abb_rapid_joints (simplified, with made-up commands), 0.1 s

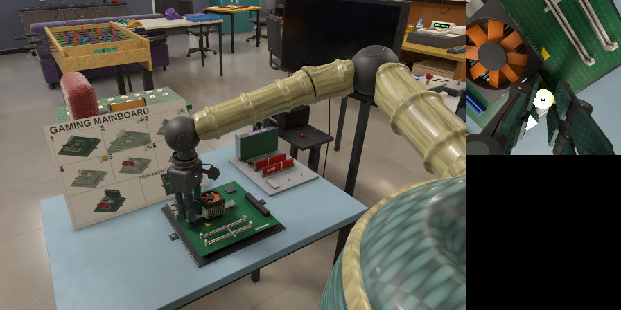R joints 105 25 70 103 -79 -74 37, 704 20 66, 0 0 -100, -60 80 0, 21. Torso joints 599. Base. Camera 15 281 651, 75 -44 -49, -51 -86 -1
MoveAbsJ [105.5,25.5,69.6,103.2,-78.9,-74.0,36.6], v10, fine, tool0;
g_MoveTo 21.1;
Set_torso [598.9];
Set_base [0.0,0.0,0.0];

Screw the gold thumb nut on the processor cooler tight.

MoveAbsJ [106.7,25.0,68.1,103.0,-77.8,-72.7,62.7], v60, fine, tool0;
g_MoveTo 12.7;
Set_base [0.2,0.0,0.0];
